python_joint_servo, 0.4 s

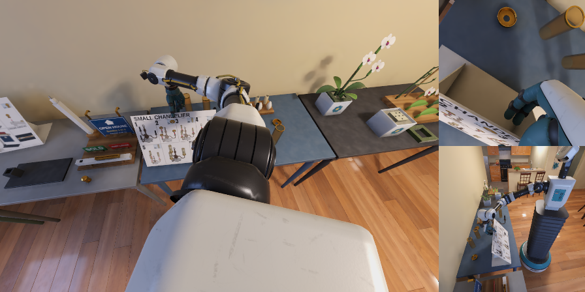R joints 5 65 84 70 -94 69, 345 -551 993, -18 65 -74, 19 -71 -67, 33, tips 15 22 124, 22 70 125, 6 70 125, -10 41 60, -22 40 55. Torso joints 459. Base. Head -77 57. Camera 6 -75 1547, 12 -52 -84, -98 -22 0
arm.servo_j([0.086, 1.141, 1.459, 1.215, -1.642, 1.208])
arm.gripper.move(0.033)
arm.move_thumb(0.015, 0.022, 0.124)
arm.move_index(0.022, 0.070, 0.125)
arm.move_middle(0.006, 0.070, 0.125)
arm.move_ring(-0.010, 0.041, 0.060)
arm.move_little(-0.022, 0.040, 0.055)
torso.move(0.459)
base.move(0.000, 0.000, 0.000)
head.move(-1.348, 1.000)

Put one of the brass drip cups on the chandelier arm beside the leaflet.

arm.servo_j([0.098, 1.147, 1.454, 1.219, -1.652, 1.203])
arm.gripper.move(0.034)
arm.move_index(0.023, 0.071, 0.125)
arm.move_middle(0.007, 0.071, 0.125)
arm.move_ring(-0.010, 0.041, 0.064)
arm.move_little(-0.022, 0.040, 0.058)
